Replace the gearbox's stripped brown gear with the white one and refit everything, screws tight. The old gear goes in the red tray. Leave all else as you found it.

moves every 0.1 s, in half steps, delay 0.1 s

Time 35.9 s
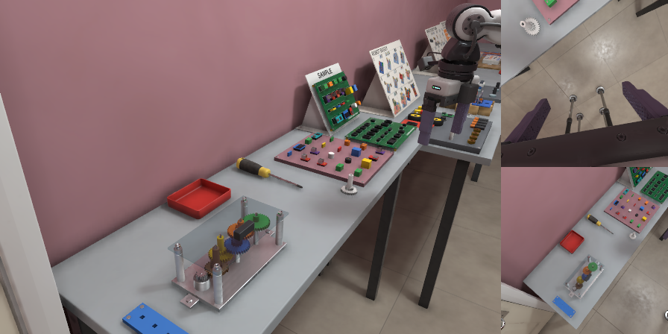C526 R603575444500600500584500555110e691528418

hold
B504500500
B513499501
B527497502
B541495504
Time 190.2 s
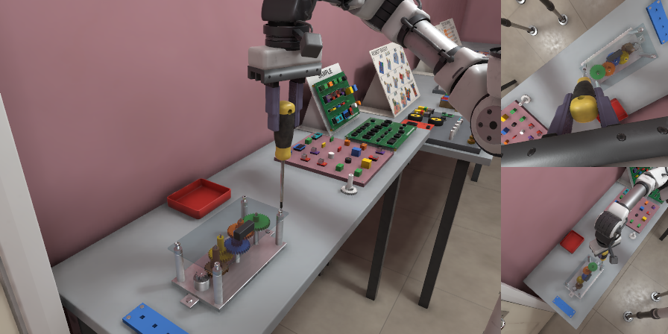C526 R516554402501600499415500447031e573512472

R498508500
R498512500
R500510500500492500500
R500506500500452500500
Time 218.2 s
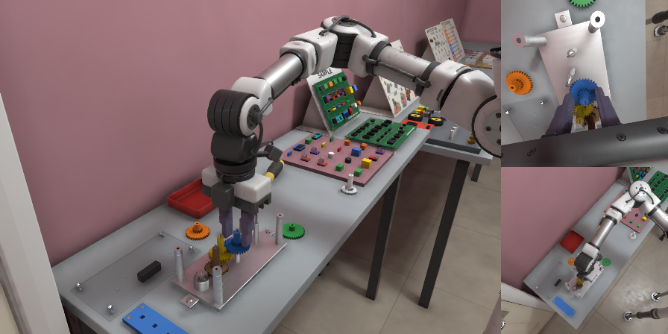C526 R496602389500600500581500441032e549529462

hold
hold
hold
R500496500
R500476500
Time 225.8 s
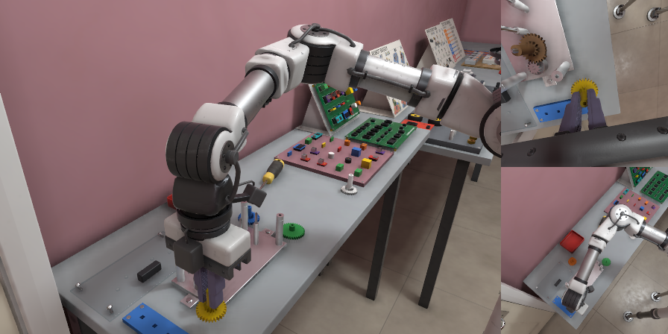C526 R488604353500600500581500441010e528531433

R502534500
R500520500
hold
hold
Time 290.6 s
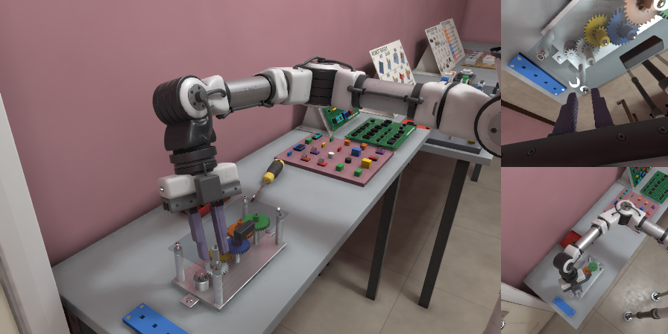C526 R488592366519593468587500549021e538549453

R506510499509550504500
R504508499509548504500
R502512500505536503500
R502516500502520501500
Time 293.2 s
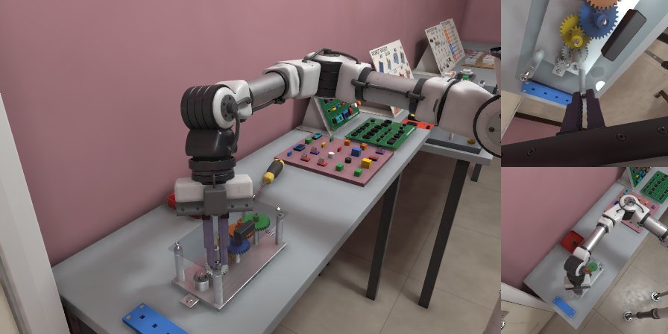C526 R489596366504596472599500513008e541545457

R500498498534500504500
R500498498534500504500
R500498498534500504500
R500500498534500506500
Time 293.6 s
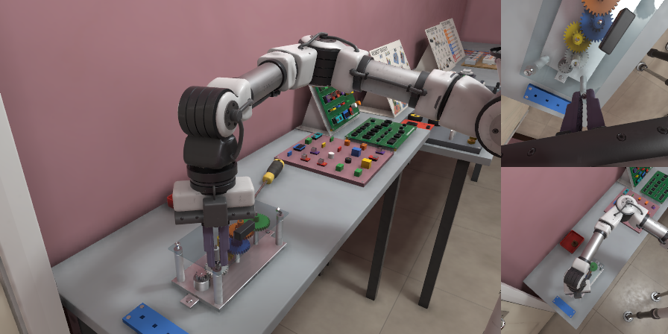C526 R489596366501600494599500513008e536536449

R501500498533498506500
R501500498532498504500
R501500498534500504500
R501500498534500504500
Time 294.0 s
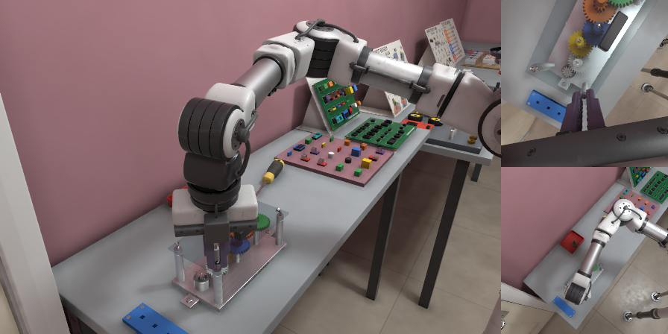C526 R489596365497598517599500514008e531528438

R501500498534500504500
R502500500525500502500
R502500500513500501500
hold
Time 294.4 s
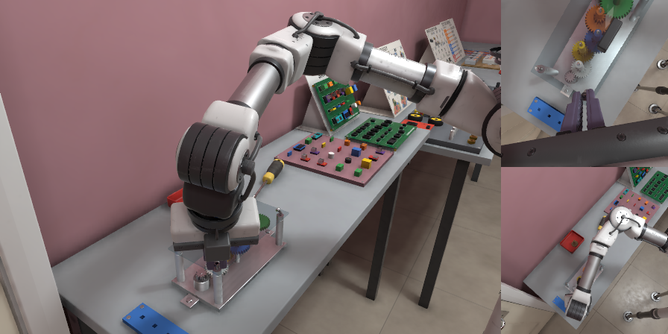C526 R489596365495593537599500513008e528524426

hold
R502502500500500500514
hold
hold
hold
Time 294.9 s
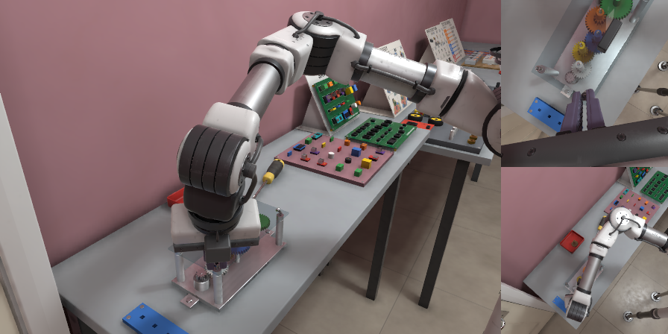C526 R489596365494592538599501513009e528524425

hold
hold
R500488500498500499500
R500466500498498499500
R510454514489494499500
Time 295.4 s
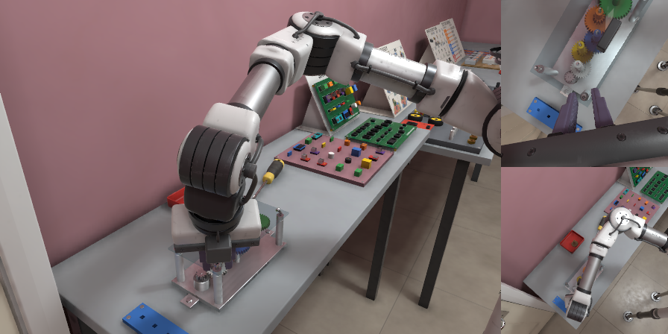C526 R489595365495593537599500514022e528524426

R526462539479486497500
R539480564469480493500
R545494573460476489500e570532639
R549500572455472487500
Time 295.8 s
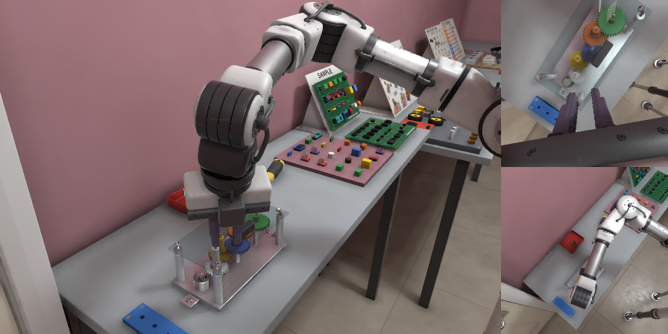C526 R494588372494597525598500522022e535521440

R551502572452470483500
R553500571454470481500
R554500573455470478500
R554500575460472479500
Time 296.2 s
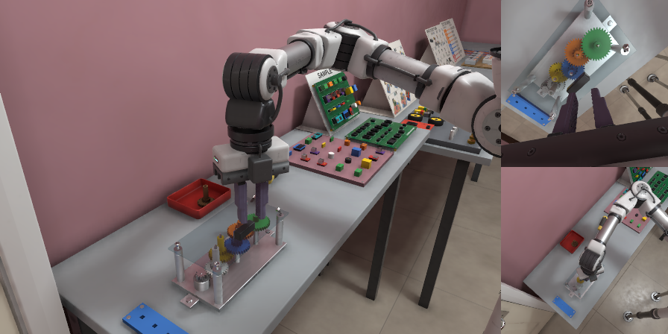C526 R504588386503600494591500541022e552533466

R552500575466474480500
R545510563475480482500
R529526540484488487500
R513532519
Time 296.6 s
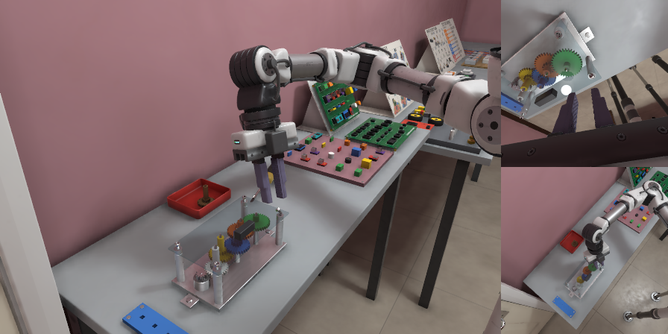C526 R514588401519594472583501556022e569546479

hold
hold
R500500500
hold
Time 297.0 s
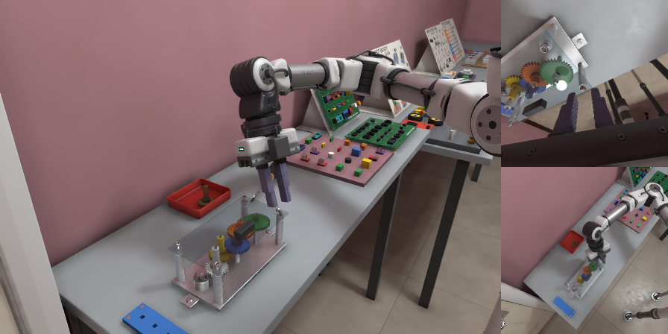C526 R515592403522593470581500558022e571550480

R500502500500498500500
R498508500500486500500
R497514503500476500500
R497518503500478498500
R500518500500488498500
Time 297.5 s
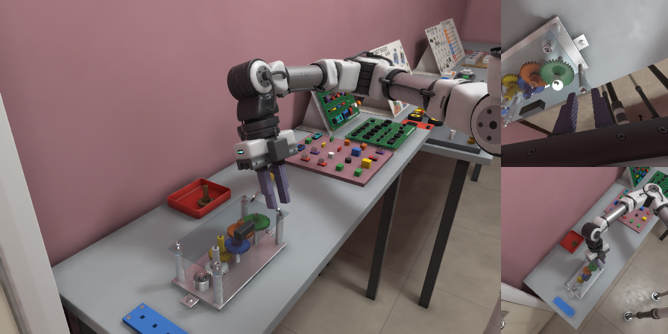C526 R515593403523593471578500563022e570551479

R500512500500494500500
hold
R500502500
hold
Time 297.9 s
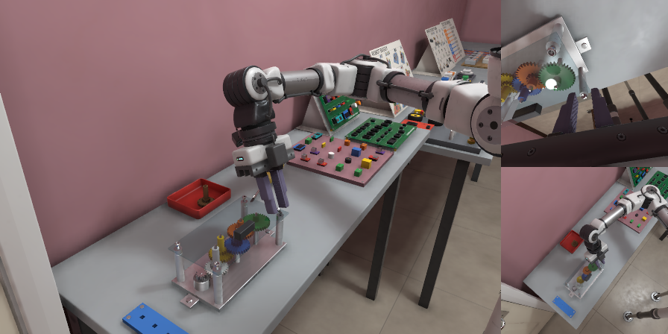C526 R515596404526593473572500569022e568552479

hold
R500502500500500500497
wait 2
R500502500500502500496
hold
R500502500500500500497
hold
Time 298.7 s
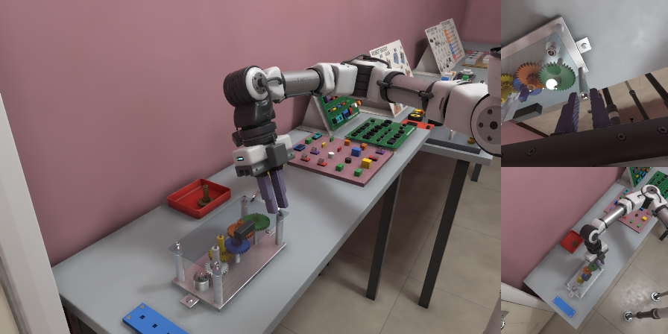C526 R515596404526593473573500569018e569552479

R500502500500500500497
hold
R500502500500500500497
hold
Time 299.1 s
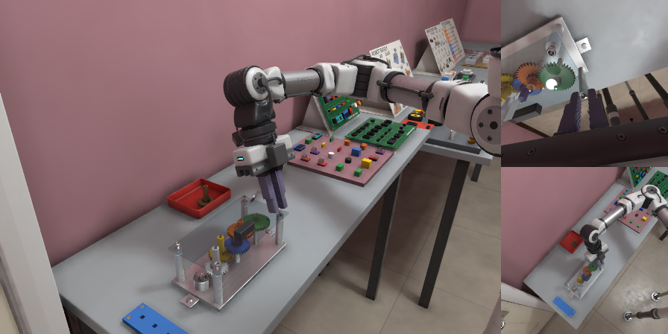C526 R515596404526593473572500569013e569552479

R500502500500500500497
hold
hold
R500502498505500505500
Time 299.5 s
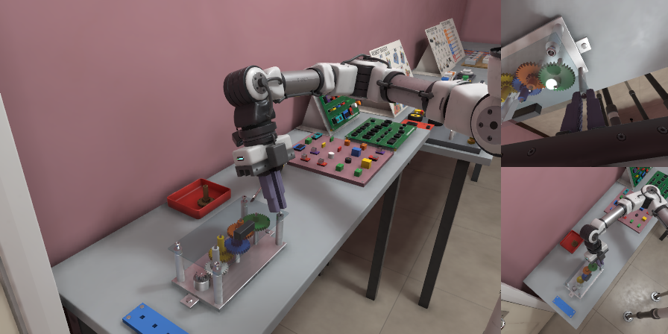C526 R515596404526593473572500569008e569552479

R500500498517500516500
R501500498527500524500
R501498498530500528500
R501498498530500528500
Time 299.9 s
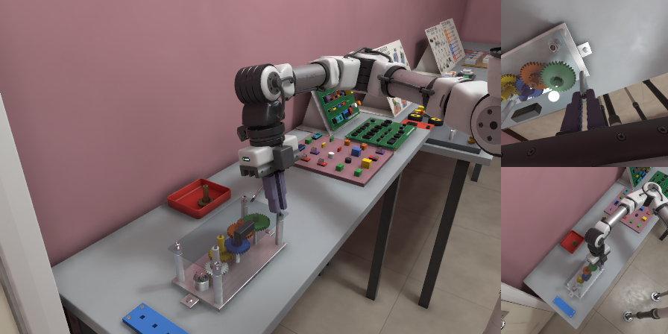C526 R515596403515598485572500569008e569548479

R501498498528500528500
R502498500528500528500
R502498500530500528500
R501498498530500528500
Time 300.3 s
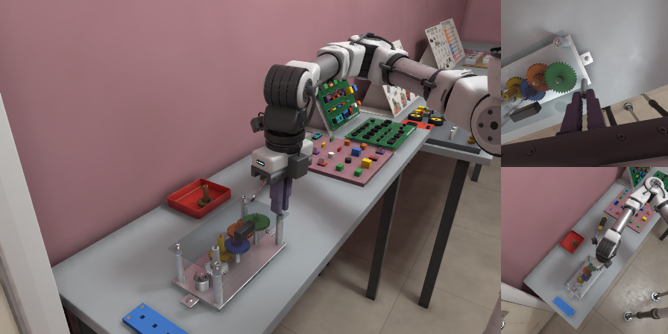C526 R515596403496600504572500569008e568539478

R501500498530500528500
R501500498530500528500
R502502500530500528500
R500500498522500523500
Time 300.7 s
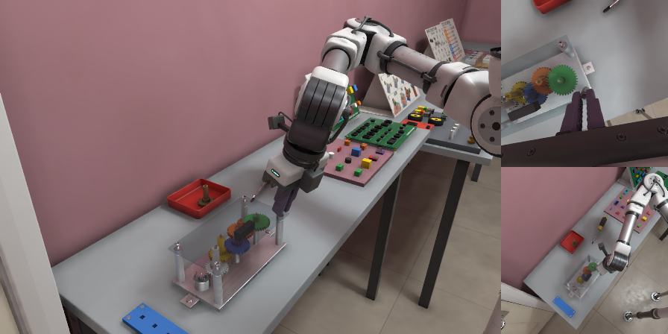C526 R516596403479595522572500569008e563530473

R500500500511500512500
hold
hold
hold
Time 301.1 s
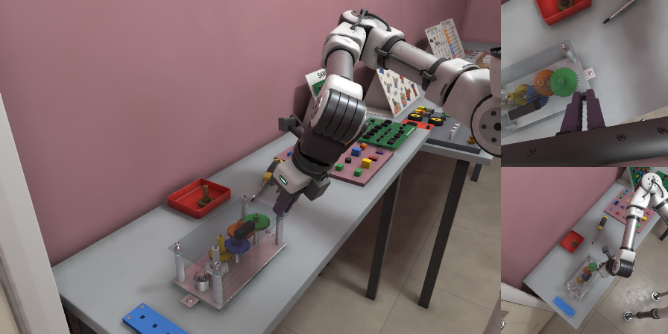C526 R516596403470590532572500569008e560526470

R500500500500500500514
hold
hold
hold
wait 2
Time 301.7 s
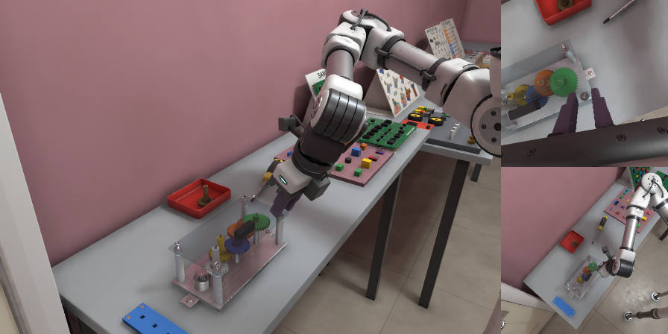C526 R516596403470590532572500569022e560526470

R500496500
R500478498500500498500
R499456496495500495500e512492505
R494436491483500484500e520500514
R490428484470498471500
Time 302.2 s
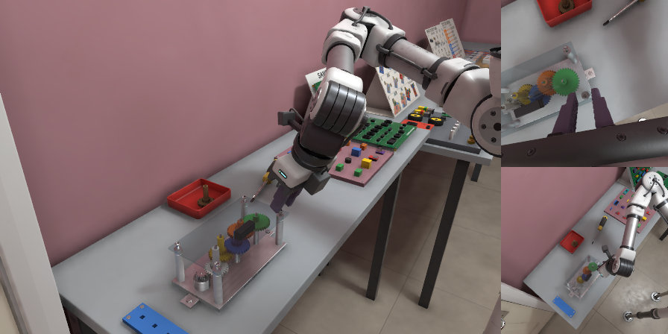C526 R516592402471591531572500569022e561525470

R483424475462496464500
R482428471462496464500
R483440475472498472500
R485456483481498480500
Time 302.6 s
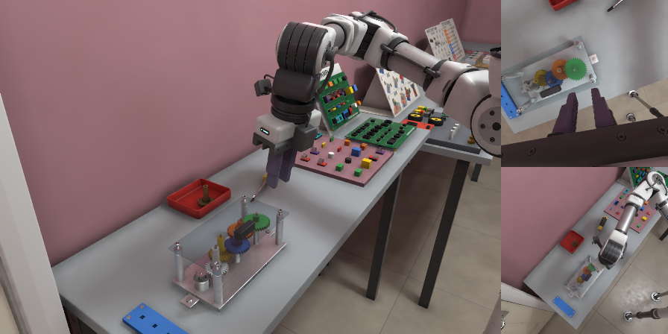C526 R513577398491599509571500571022e563527472

R491474490
hold
hold
hold
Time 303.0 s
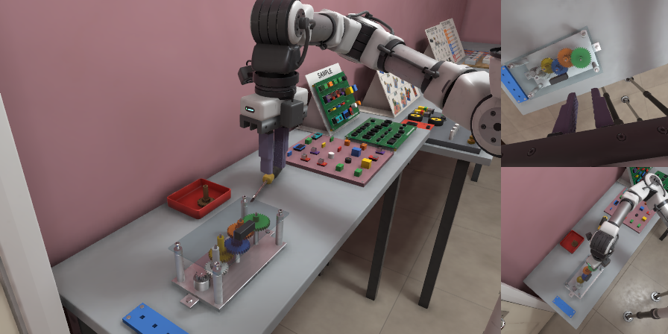C526 R511570396500600500570500571022e560528471

R503508526498506499533
R507514558495514495500
R511520594489526490500
R514524612484536487500
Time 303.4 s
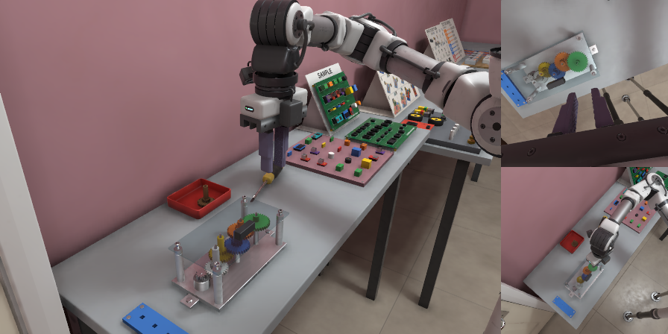C526 R512572401501600498573500568022e564530474

R514526622480546486500
R513526625476554487500
R513526625472560488500
R511528625470562489500
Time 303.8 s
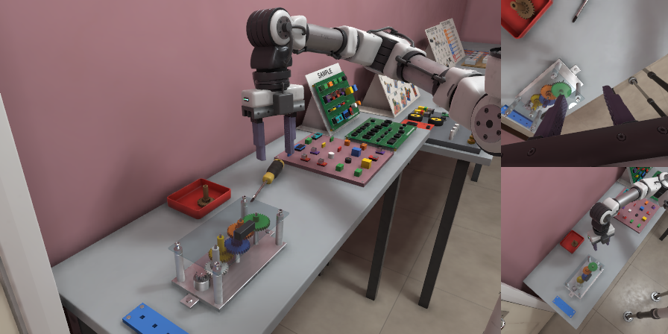C526 R514576421507599486588501548055e583539484

R509526624469564491500
R507526624468562496500
R507526624469560502500
R505526627472556503500
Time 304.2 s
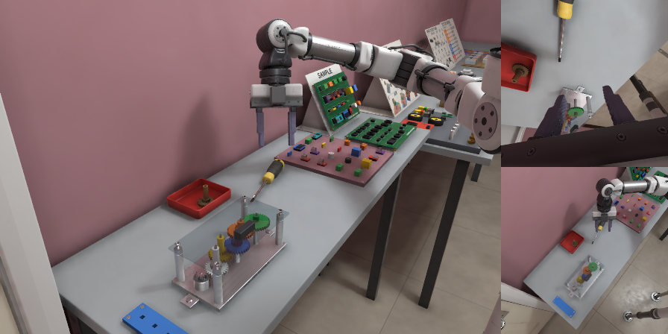C526 R516582449501592460600500501055e603550489

R505524625476548504500
R506524620483538504500
R505528594489524505500
R504528563495512503500
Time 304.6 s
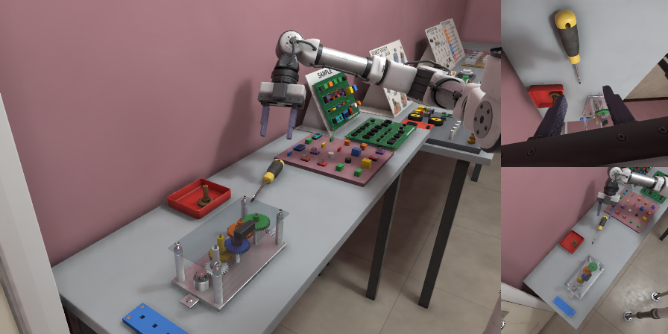C526 R517587474483583448595500468055e614559488

R501518529500504500500
R501506510502502500500
hold
hold
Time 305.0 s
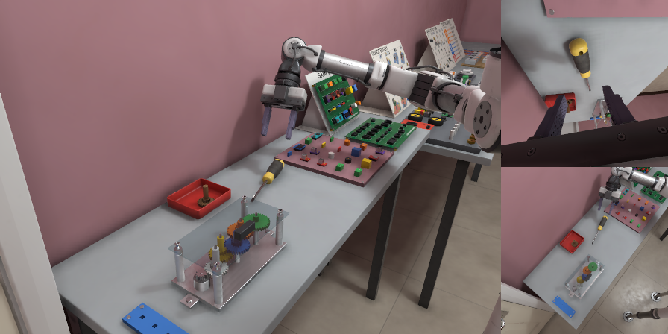C526 R517590483479582447593500462055e615561488

R499522496
R500544494500502500500
R504570491
R504582491500504500500
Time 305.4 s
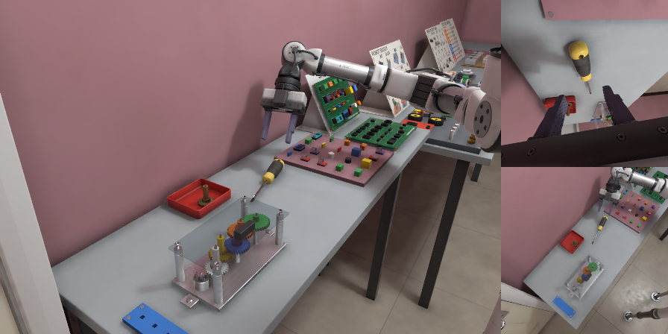C526 R517594482478582447592500462055e616564488

R502580491
R501568496
R502554500
R502542500
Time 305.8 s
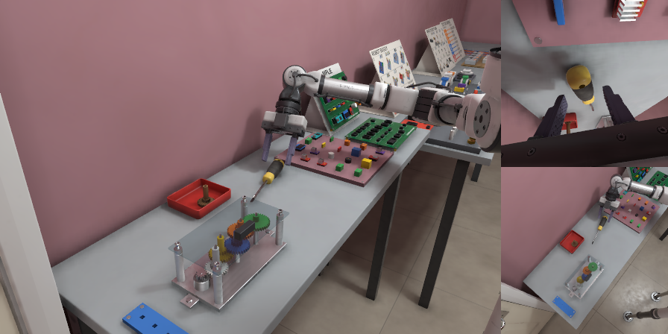C526 R518610481477582447592500460055e618572486

R500524500
hold
R500502500
hold
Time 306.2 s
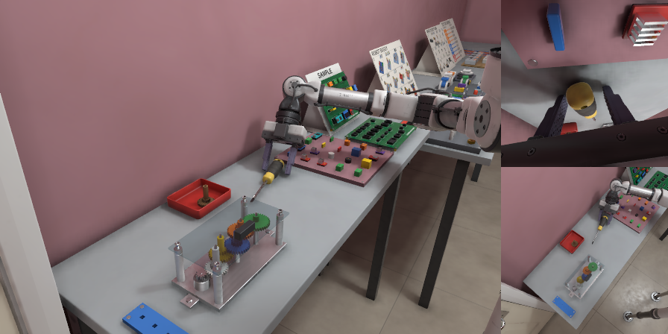C526 R518615481477582447592500460055e619574485

hold
R500502500500500500460
R500502500500500500460
R500502500500500500460
hold
R500502500500500500460
R500502500500500500463
hold
